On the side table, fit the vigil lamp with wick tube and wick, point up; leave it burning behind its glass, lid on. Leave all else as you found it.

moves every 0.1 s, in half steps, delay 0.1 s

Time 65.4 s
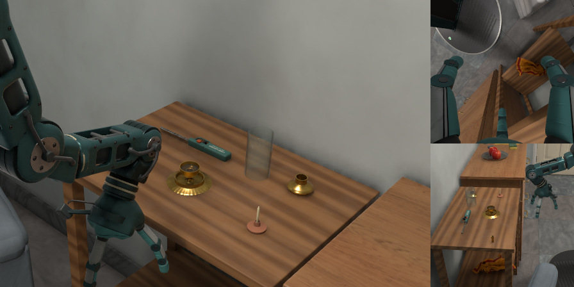C531 R466702473500600500549500587148t500416653i573542653m427542653e440617439

hold
R500498500500492500500
R502496502502480498500
R505494507505466497500
R507490514505456495500
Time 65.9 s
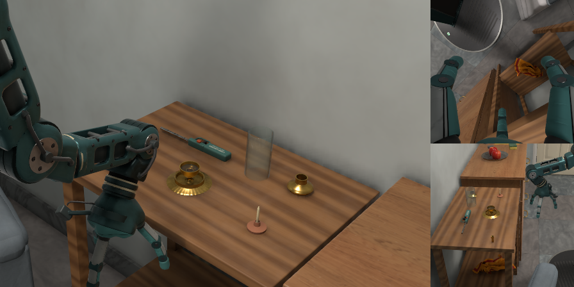C531 R466701474501600502536498593148t500416653i573542653m427542653e439618439

R507484514505450495500
R506480509503450497500
R503474505501448496500
R500468502500444498500
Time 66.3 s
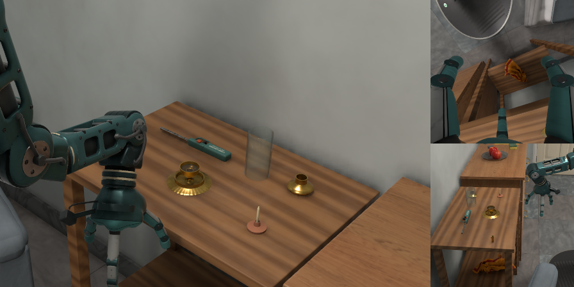C531 R468697476502600505498495600148t500416653i573542653m427542653e435619436

R498462500498440498500
R497458495497440497500
R495454493496440499500
R494450491494440501500
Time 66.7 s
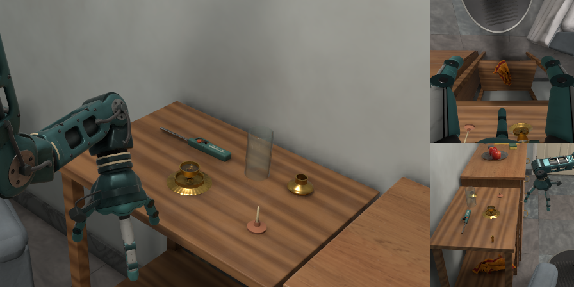C531 R467688476501600504455497589148t500416653i573542653m427542653e431619430

R494444489494440501500
R494438489494442501500
R495434493496444501500
R497430495498446500500
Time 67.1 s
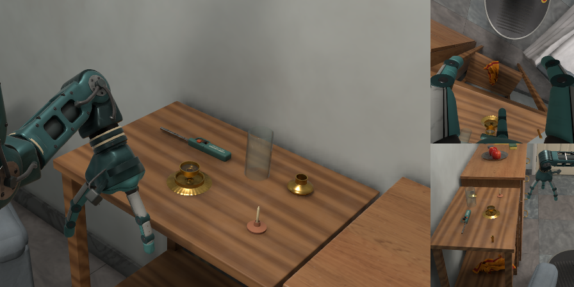C531 R466674474500600500421500561148t500416653i573542653m427542653e428620423

R498430498500454500500
R500434500500462500500
R500446500500472500500
R500462500500482500500
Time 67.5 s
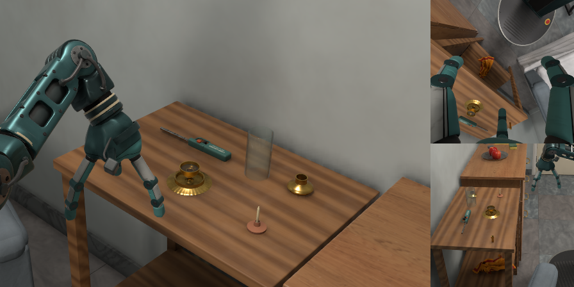C531 R466660473500600500407500536148t500416653i573542653m427542653e427620420

R500480500
R500492500
hold
hold
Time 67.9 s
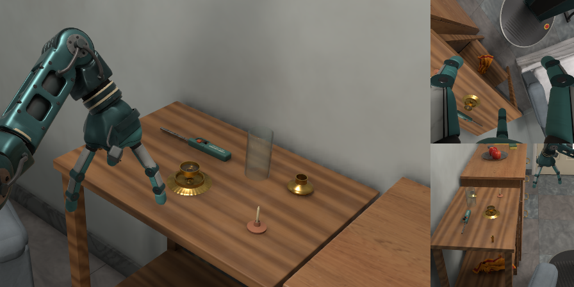C531 R466657473500600500405500533148t500416653i573542653m427542653e427620420

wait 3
B501500501
B508500510
B521500526
R501502506498498502500 B535501544
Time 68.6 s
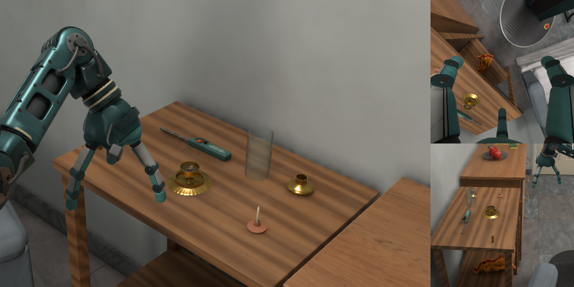C531 R465657477501600501404500529148t500416653i573542653m427542653e429620424

R504504511498498502500 B546502557
R503504513 B553503565
B555503567
B553503565
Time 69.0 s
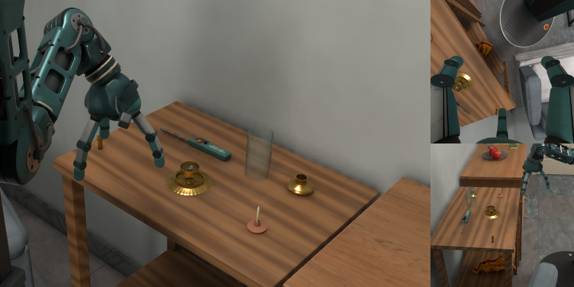C531 R460658506500600500401500510148t500416653i573542653m427542653e434620445

R495498495 B547503559
B538502548
B526501531
R501498494 B513501514
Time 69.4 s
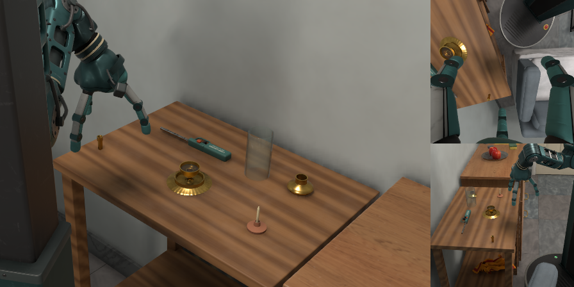C531 R451658528500600499400500495148t500416653i573542653m427542653e435620463

R504498493
hold
hold
hold
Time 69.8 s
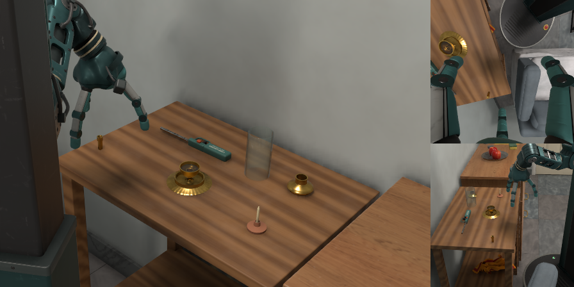C531 R452657526500600500400500495148t500416653i573542653m427542653e435620463

hold
R498496520t500502500i499499500m501499500 B500500500
R492488535t500507500i494497500m506497500
R487488559t500512500i490494500m510494500
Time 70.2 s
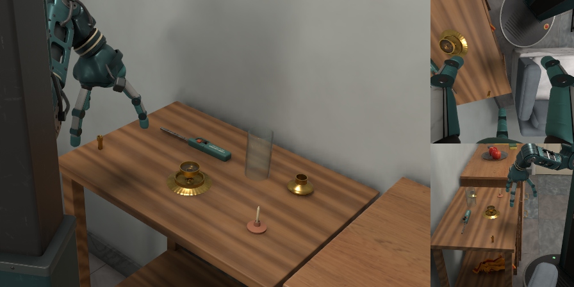C531 R451656530500600500400500495146t500419653i571541653m429541653e435620467

R482492582t500511500i490494500m510494500
R479496598t500508500i491495500m509495500
R477498606t500505500i491495500m509495500
R479500606t500504500i491495500m509495500
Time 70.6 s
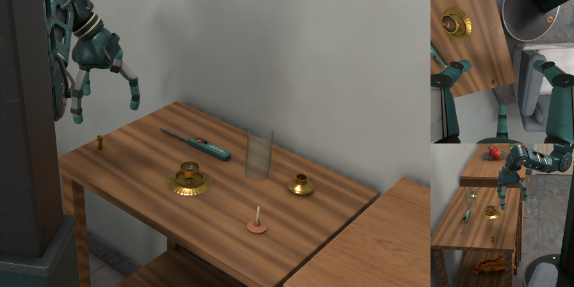C531 R447655550500600499400500495119t500431653i558534653m442534653e434617487

R480502602t500506500i491495500m509495500
R481504590500502500500t500507500i491495500m509495500
R484506576t500508500i490494500m510494500
R488510555t500508500i490494500m510494500
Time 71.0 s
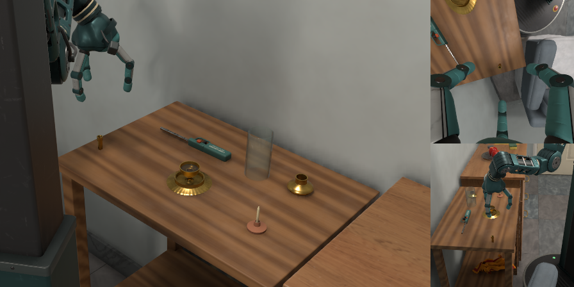C531 R443656570500600499400500496096t500439653i547527653m453527653e432610506

R492512535t500508500i490494500m510494500
R497506516t500508500i490494500m510494500
R499502504t500508500i489494500m511494500
Rt500510500i489494500m511494500
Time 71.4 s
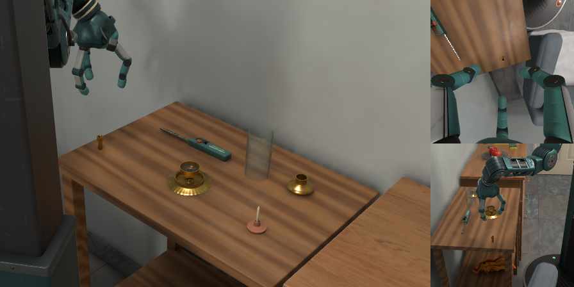C531 R442658575500600499400500496067t500451653i533519653m467519653e431608510

Rt500512500i489494500m511494500
Rt500512500i490494500m507496500
Rt500513499i495497499m505497499
R500508500t500513499i496498499m504498499e500510498
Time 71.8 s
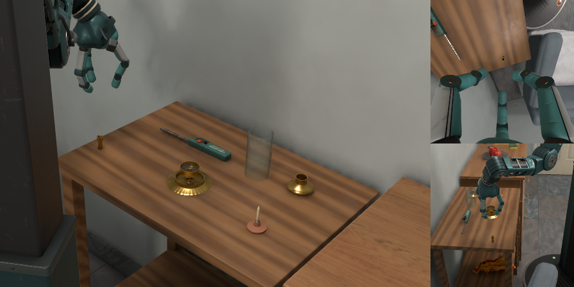C531 R442658575500600499400500496044t500464653i523514653m475514653e431608509

R500522498t500504499i494497498m506496498e500524498
R500536498t500512496i482489492m519489492e500538498
R500548500t500503500i500500501m500500501e500544498
R500554502t500502501i505503502e500546498
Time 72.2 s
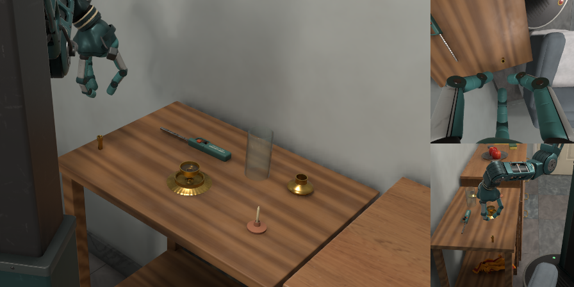C531 R442665575500600499400500496019t500476650i512507649m487508649e431615509

R500550502t500499502m491505504e500544498
R500544500t500500501e500542498
R500540500e500542498
R500540500e500542498
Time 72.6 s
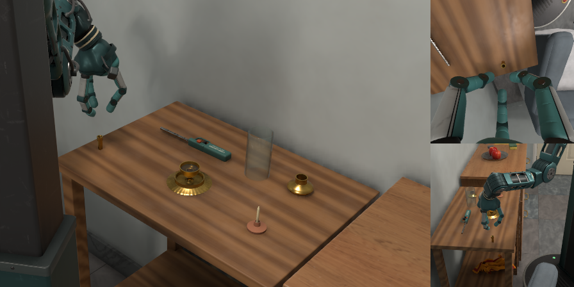C531 R442676575500600499400500496033t500474652i521512652m478512653e431625509

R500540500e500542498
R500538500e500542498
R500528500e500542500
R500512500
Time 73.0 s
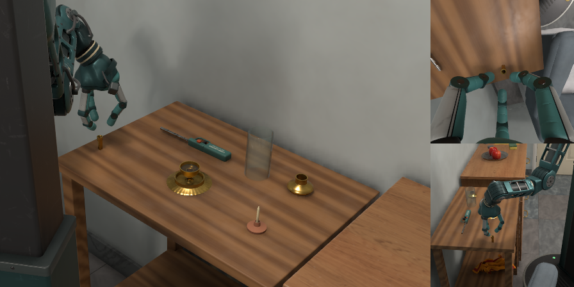C531 R442684575500600499400500496033t500474652i522512652m478513653e431634509

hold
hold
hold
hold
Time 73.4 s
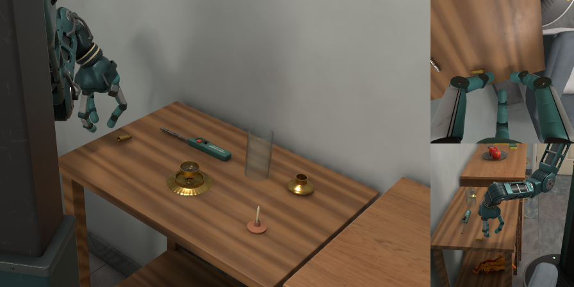C531 R442684575500600499400500496033t500474652i522512652m478513653e431634509

hold
R511496506500498500500t500501500i499500500m502499500
R524494513500496500500t500507498i492496497m509495497
R538502524502490500500t500502500i499499500m502499500
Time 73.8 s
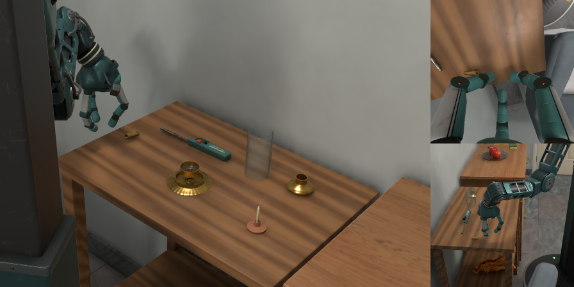C531 R444683576500600499400500495029t500476652i520511652m481511652e432634510

R549512531502486500500t500506498i493496497m507496497
R553518532500486500500t500498501i502501502m497502501
R547522528500488500500
R531522519502492500500
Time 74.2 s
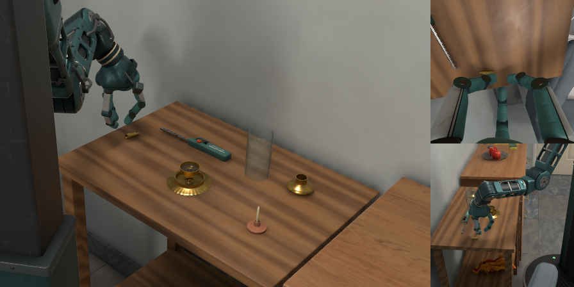C531 R455687583499600499401499485025t500478652i518510652m482510652e436631514

R516518512502496498500
R505510503
hold
hold
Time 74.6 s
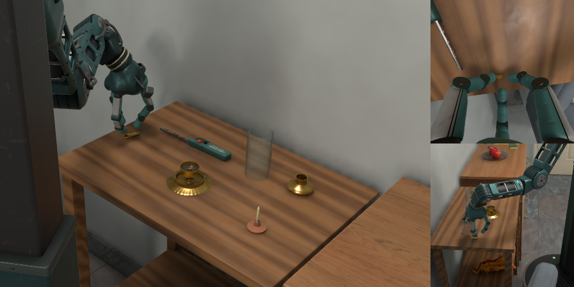C531 R457689584500600500401500483028t500477652i519511653m481511652e437631515

hold
hold
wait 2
R507504508500498500500
R514508513
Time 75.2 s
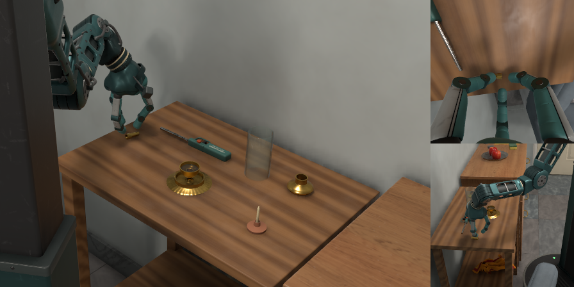C531 R458690585500600500402500482028t500477652i519511653m480511652e437631515

R516514514500498500500
R510520510
R505524507
R502524502
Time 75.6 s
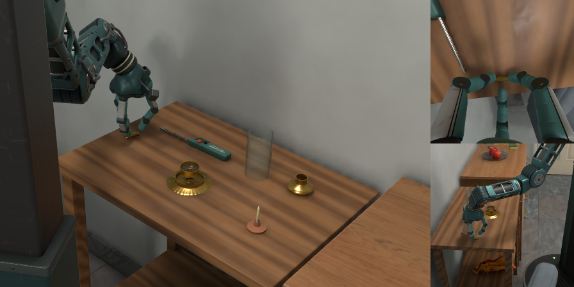C531 R460694587500600500402500481028t500477652i519511653m480511652e438629518

R500524500
R500522500
R500512500
hold
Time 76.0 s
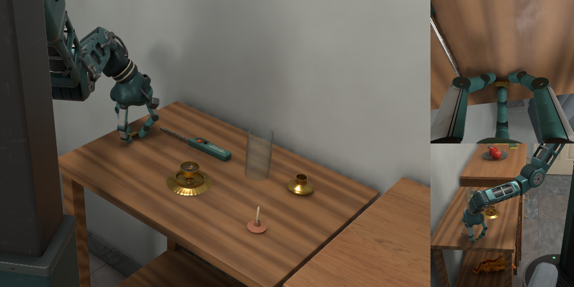C531 R460698587500600500402500481028t500477652i519511653m480511652e438628519

hold
hold
Rt500505500i496497500m504498500
hold
Rt500505500m504498500
